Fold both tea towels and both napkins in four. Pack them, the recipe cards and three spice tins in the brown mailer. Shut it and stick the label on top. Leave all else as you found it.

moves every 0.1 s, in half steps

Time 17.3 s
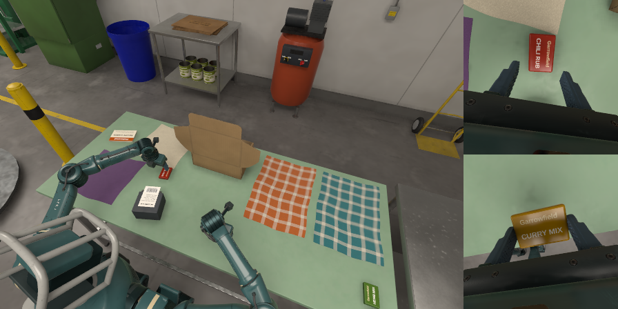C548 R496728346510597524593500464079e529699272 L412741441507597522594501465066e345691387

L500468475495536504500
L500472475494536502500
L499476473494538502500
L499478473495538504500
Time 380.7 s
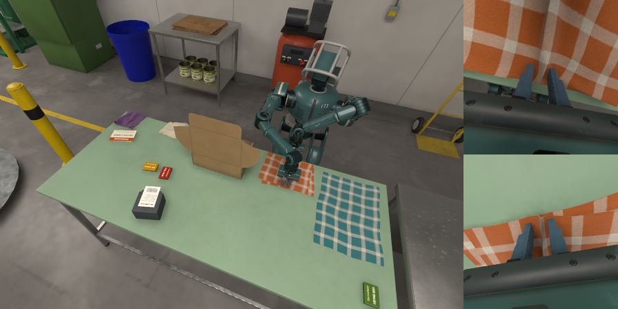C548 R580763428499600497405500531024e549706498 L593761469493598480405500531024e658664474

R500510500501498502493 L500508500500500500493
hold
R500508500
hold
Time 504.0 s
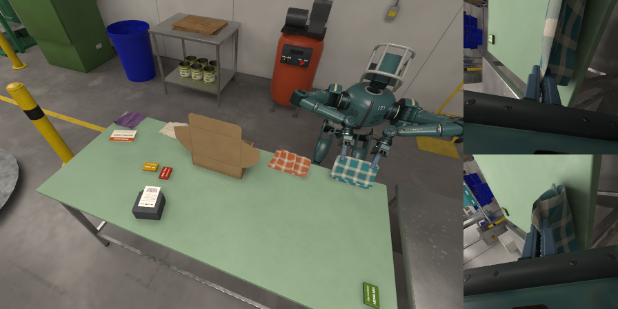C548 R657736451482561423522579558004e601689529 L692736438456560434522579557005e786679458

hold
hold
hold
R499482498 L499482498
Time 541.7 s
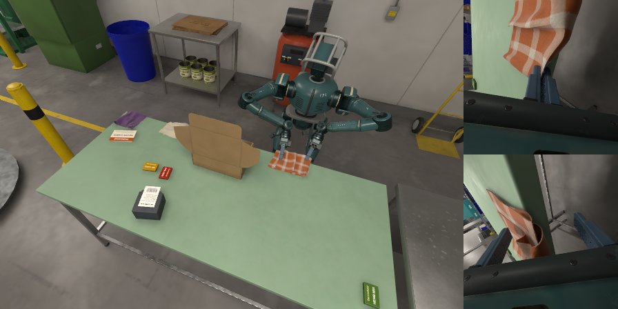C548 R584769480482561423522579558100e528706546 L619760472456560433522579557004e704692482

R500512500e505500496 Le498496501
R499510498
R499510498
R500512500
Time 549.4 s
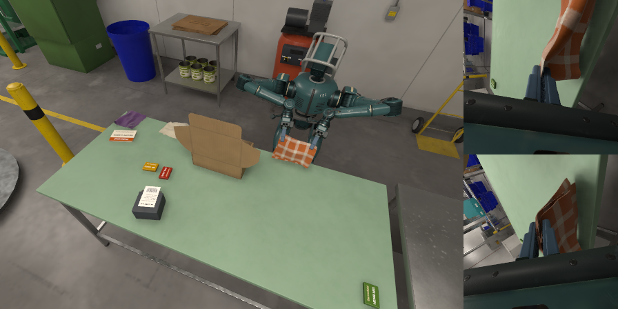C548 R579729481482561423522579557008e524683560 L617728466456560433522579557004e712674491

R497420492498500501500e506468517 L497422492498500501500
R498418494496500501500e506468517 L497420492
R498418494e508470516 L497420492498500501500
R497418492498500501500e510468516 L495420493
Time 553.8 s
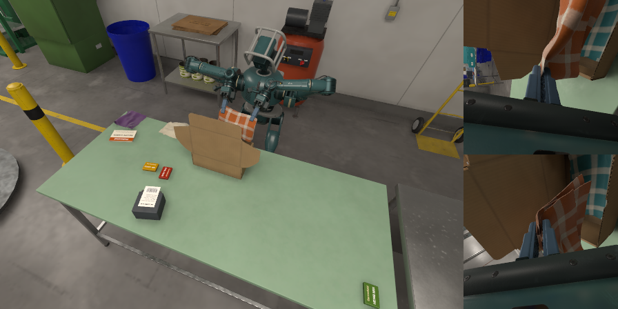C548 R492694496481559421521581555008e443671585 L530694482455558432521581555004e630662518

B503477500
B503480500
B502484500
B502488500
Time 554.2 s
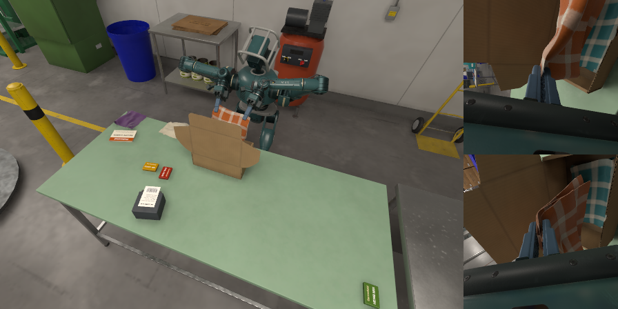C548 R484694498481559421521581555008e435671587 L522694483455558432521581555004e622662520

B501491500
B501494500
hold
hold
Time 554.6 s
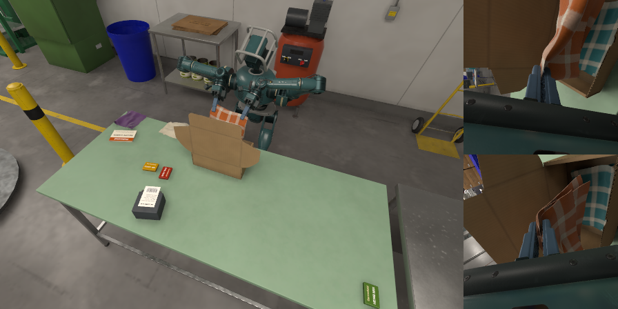C548 R481694499481559421521581555008e432671587 L519694484455558432521581555004e619662521

hold
hold
hold
hold
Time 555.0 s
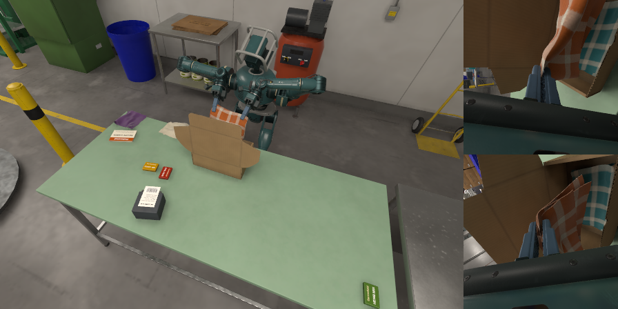C548 R481694499480559421521581555008e432671587 L519694484455558432521581555004e619662521

hold
hold
R494500483 L494500483
R487500464498500501500 L486500465498500501500
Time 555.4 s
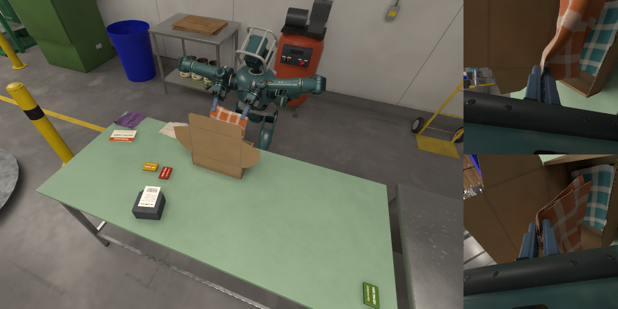C548 R481694498480559421521581555008e432671587 L519694483455558432521581555004e619663520

R478502442496500501500 L478504444496500501500
R474502433494498502500 L475504435
R473504429 L474504431497500503500e473512482
R474508431496498501500 L474508431495500504500e471512483
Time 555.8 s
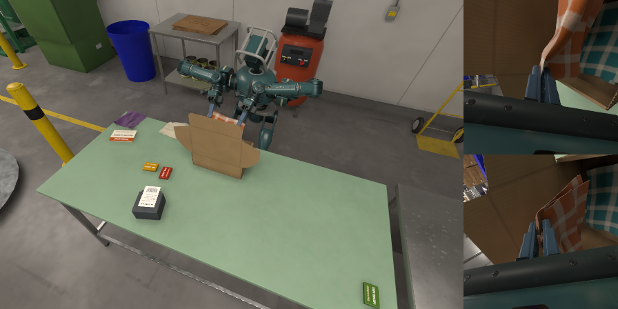C548 R476695485480557420520582553008e434674581 L514695470455556431521582553004e614665517

R473516429494500502500 L473518429e468518482
R472530427 L471530430496500501500
R474540431496500501500 L472540433496500501500
R477546440496500499500e507524472 L477548440496500501500
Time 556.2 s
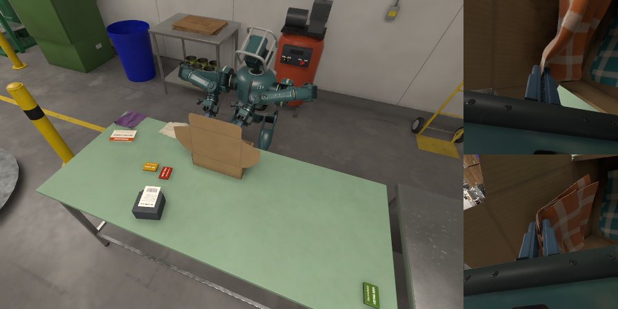C548 R471701470480555419519584551008e436678574 L509701456454554429520584551004e607670512

R482552455496500499500 L482554455496500501500
R487558469496500501500 L487556469
R491560480 L491560482499500503500
R495560487 L495560487
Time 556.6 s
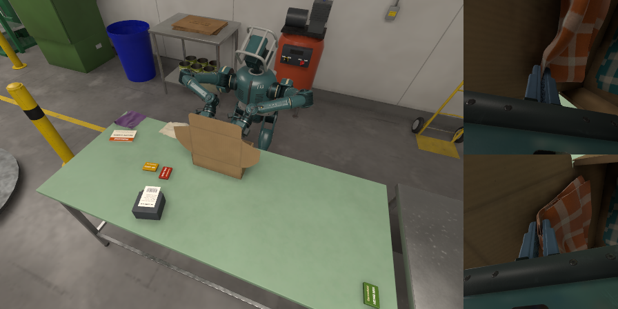C548 R468713463480553418519585550008e436684570 L506712448454553428519585550004e603677508

R498550494 L498552494e495516491
R499540498 L499538498e496510495
R498520501 L500520500
R500508500
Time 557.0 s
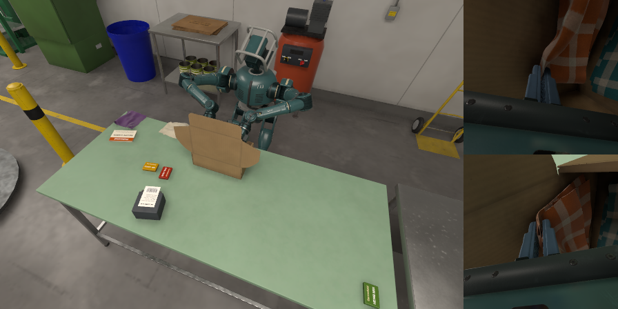C548 R468721462480553417518585550008e435688569 L506721447454552428519585550004e602680506

hold
hold
hold
hold
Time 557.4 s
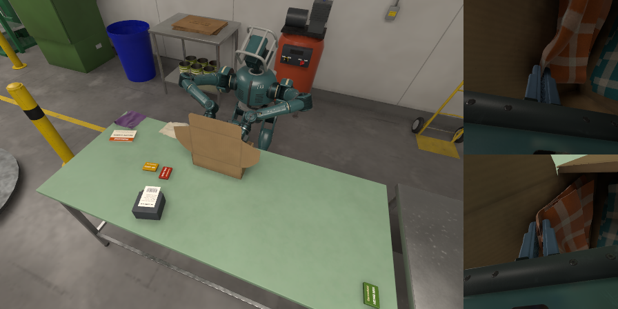C548 R468721462480553417519585550008e435688569 L506721447454552428519585550004e602680506

hold
R500510500 L500510500
R500522500 L500522500
R500536500 L500536500
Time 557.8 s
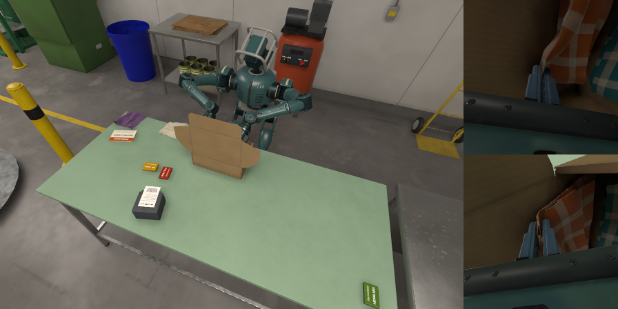C548 R468723462480553417519585550008e435689569 L506723447454552428519585550004e602681506

R500538500 L500540500
R500536500 L500536500
R499530503502500499500 L501530504
R503524516506500498500 L505522515504500499500
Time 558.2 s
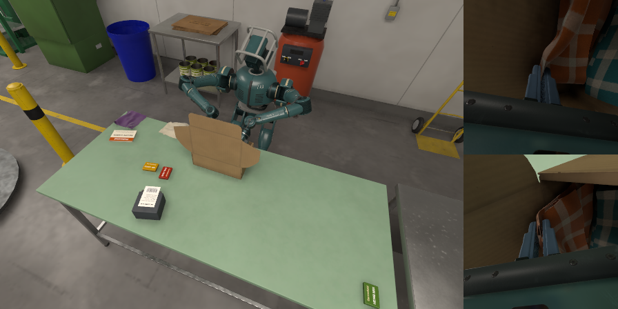C548 R468730462480553418519585550008e435692568 L506730447454552428519585550004e602685504

R510520528509500497500e494494508 L512520528509500497500
R515516537513500495500e495488510 L515516537514500493500
R516516539519500493500 L516518539518500491500
R516518539522500490500 L516518539522500490500
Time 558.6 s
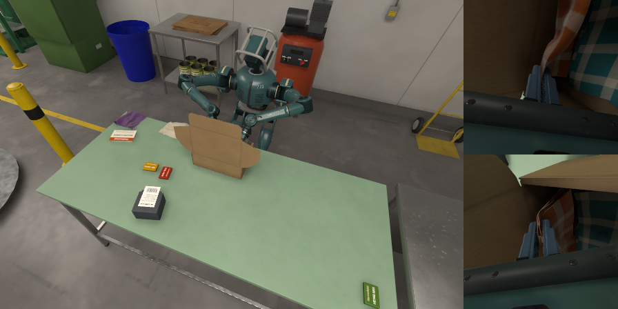C548 R470734469482561423521579557008e433691570 L508734454456560434522579557004e604683505

R515520537524500489500 L515518537525500491500
R514520533526500491500 L514520533526500489500e499488504
R513522530528500490500 L513522530528500488500e495490504
R511522526530500487500 L509524526530500487500
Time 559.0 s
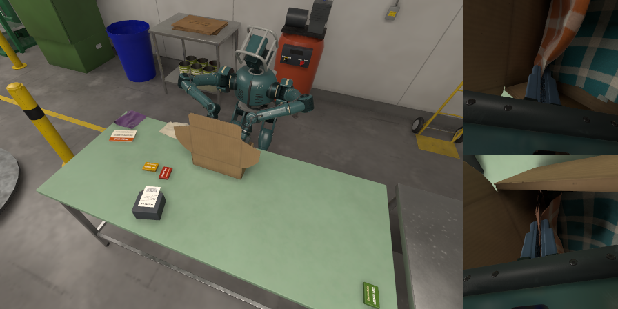C548 R473738476487575435527565571005e433690570 L511738461461574446527566570004e604681506

R509524525530500487500 L509526525530500487500
R508526523528500490490 L508528523528500488500
R510528522528500490500 L507528521528500490500
R509528518526500491500 L509528520528500490500
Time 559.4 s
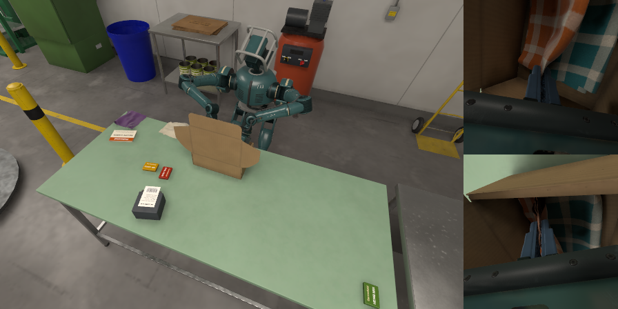C548 R475744481493588452531547582005e435691568 L513744466467587463531548582004e603684505

R505526515524500489500 L508524516524500489500
R505520513518500491500 L505520513518500491500
R503514509513500495500 L501514510513500495500
L502508506508500497500
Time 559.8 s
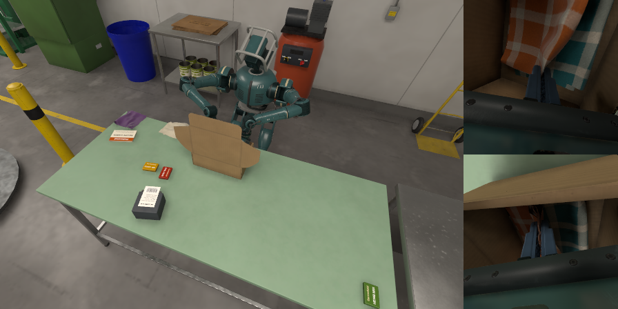C548 R476748484498594465533534588004e436693566 L514748469472593475534534588004e601686504

hold
R500500500
hold
R500500500502500499500
hold
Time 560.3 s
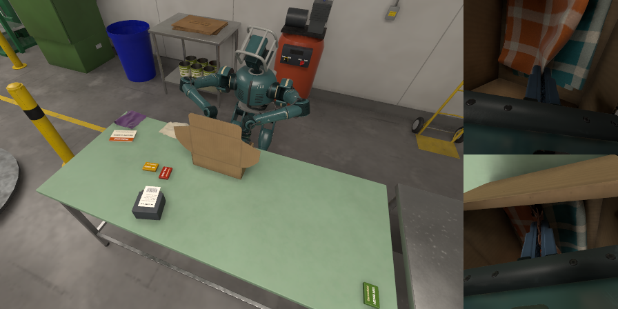C548 R476748484498594466533533588004e436693566 L514748469472593476534532588004e600687504

hold
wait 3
R498500501
hold
hold
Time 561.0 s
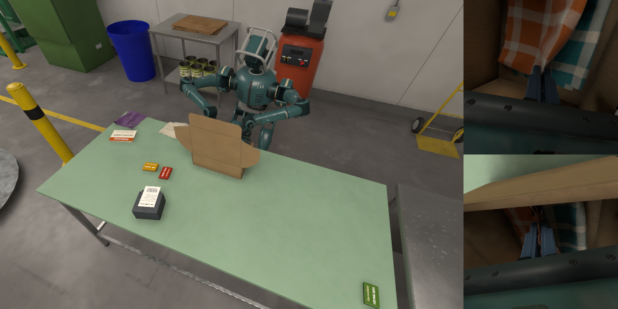C548 R476748484498594466534532589004e436693566 L514748469472593476534532588004e600687504

hold
R502506506504500499500 L501506504504500499500
R504512511509500497500 L503512509509500497500
R505514513511500496500 L505514513511500496500
R506512511511500494500 L504512511511500496500
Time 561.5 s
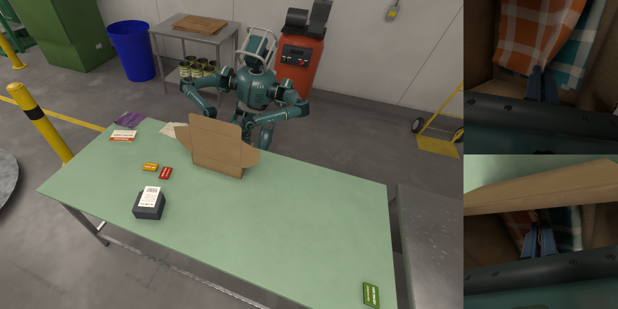C548 R476750485500596471534527590004e436694566 L515750471474595481534528590004e600688503

R505508507 L503508508
hold
hold
hold
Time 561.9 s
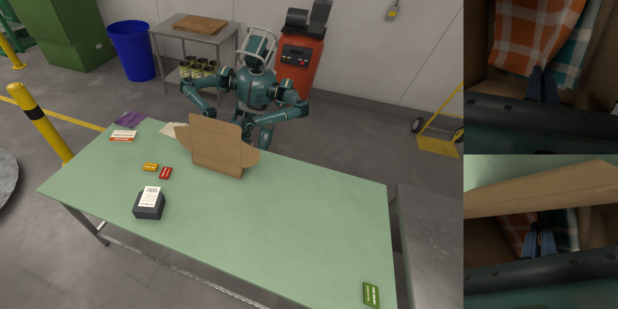C548 R477751486501596474535524591004e436695565 L515751472475595484535525591004e600689503

R498500501500500500540 L500500500500500500540
R498500501500500500540 L500500500500500500540
R500500500500500500536 L500500500500500500539
hold
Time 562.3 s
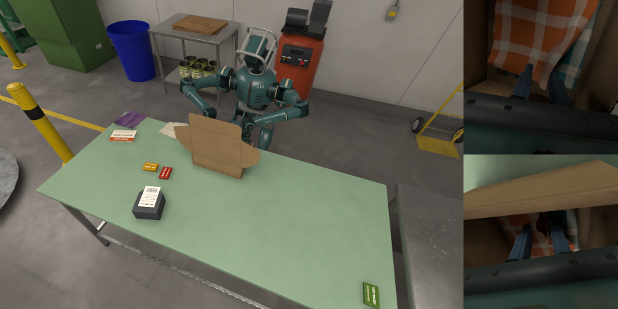C548 R477751486501596474535524591033e436695565 L515751472475595484535525591030e600689503

hold
hold
hold
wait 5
R501488504 L503486503
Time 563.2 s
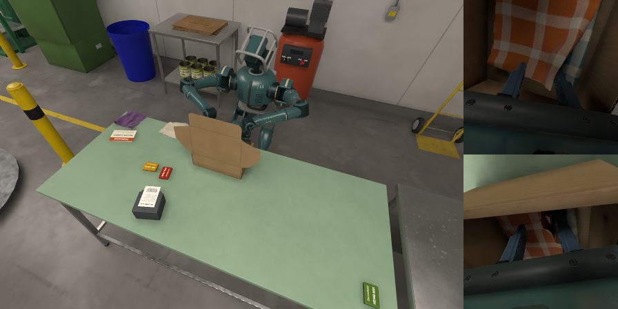C548 R477751486501596474535524591046e436695565 L515751472475595484535525591046e600689503

R503472508 L505472507e505478507
R505454513 L507454513
R506444517498500501500 L506444517497500499500
R507440521497500503500e498464518 L509440520496500501500
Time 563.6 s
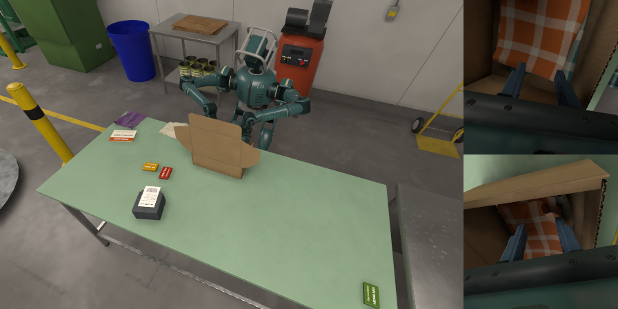C548 R477743489501596473535525590046e436691567 L516743474475595483535525590046e601684505

R509440525495500504500e497460522 L508440523492500503500
R511442526492500503500e495466523 L511442524492500503500
R512446528491500503514 L510444528491500503514
R511450532491500503500 L513448531491500503500
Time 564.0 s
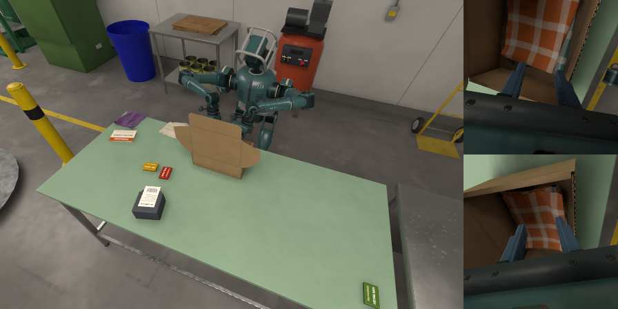C548 R479731494499595468534531589049e435684572 L518731479473594478534531589051e606677508

R515452537491500505500 L516452535491500503500
R515456542491500505500 L516458539491500503500
R517462543491500503500 L517462543491500503500e527470522
R516470545492500503500 L518468545492500503500
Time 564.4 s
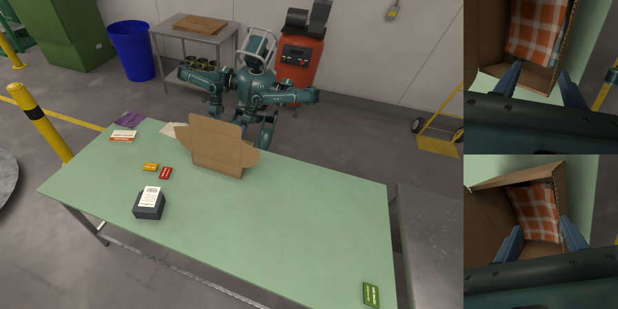C548 R483722502496592461533538586060e433679578 L521721487470591471533538586060e612672512

R515476543494500502500 L517474543492500503500
R514482535494500502500 L514484533494500502500
R511488524 L511490524
R505494513 L505496513
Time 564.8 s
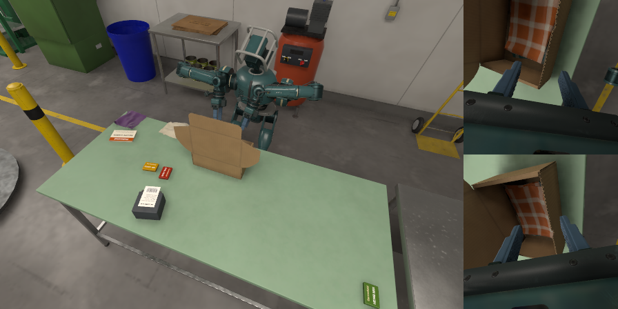C548 R485717509495590457532542585060e431677582 L524717495469589467532542585060e616669515

L502498506500500500500
hold
hold
hold
B500498500
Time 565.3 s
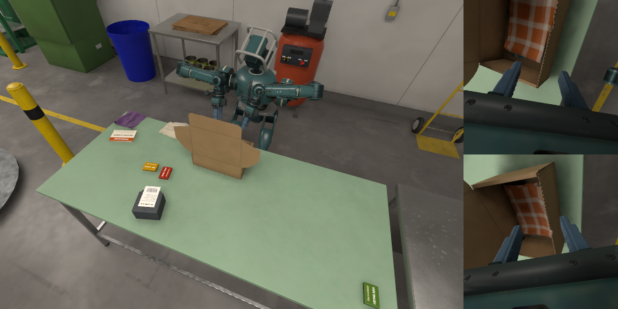C548 R486717510495590457532542585060e431677582 L524717495469589467532542585060e616669515

B500496500
B499494500
B498492500
B498489500
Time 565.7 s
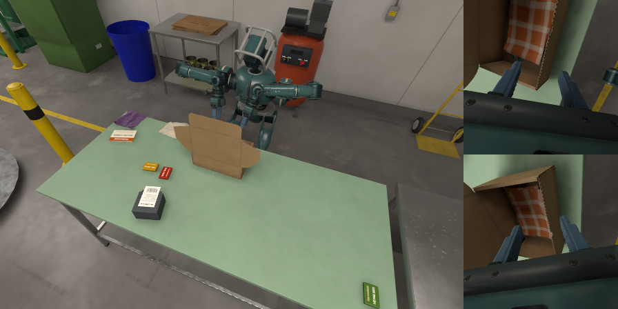C548 R484717511495590457532542585060e429677583 L522717496469589467532542585060e614669516

B498486500
B498484500
B497482500
B497479500
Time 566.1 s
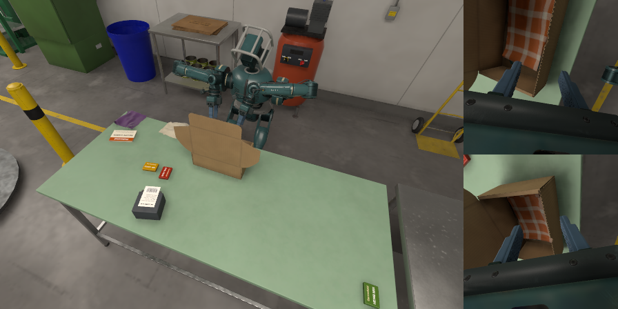C548 R478717514495590457532542585060e424677587 L516717500469589467532542585060e608669519

B496477500
B496475500
B496473500
B495471500
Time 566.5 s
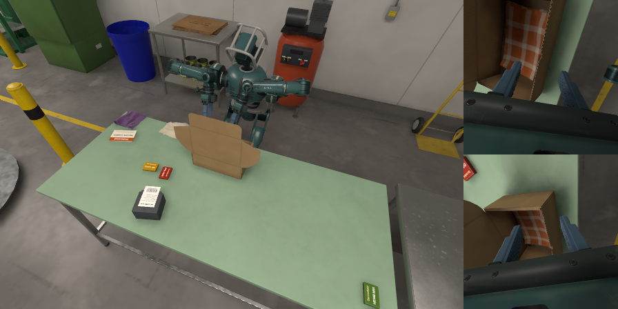C548 R469717519495590457532542585060e415677592 L508717505469589467532542585060e599669524

B495469500
B495468500
B495466500
B494465500
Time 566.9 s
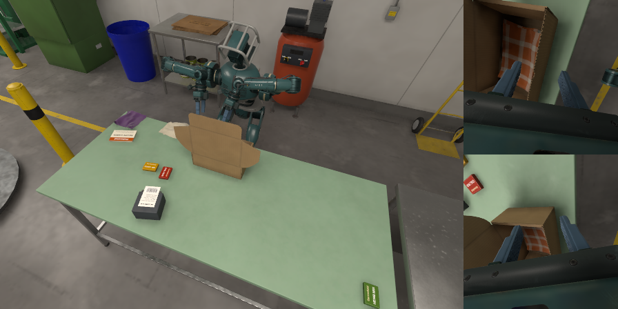C548 R457717526495590457532542585060e403677599 L496717511469589467532542585060e588669531

B494463500
B494462500
B494461500
B494460500
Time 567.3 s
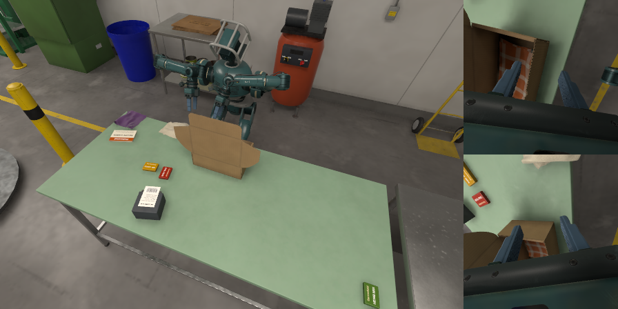C548 R444717534495590457532542585060e389677606 L482717520469589467532542585060e574669539

B494459501
B493458501
B493458500
B493458500
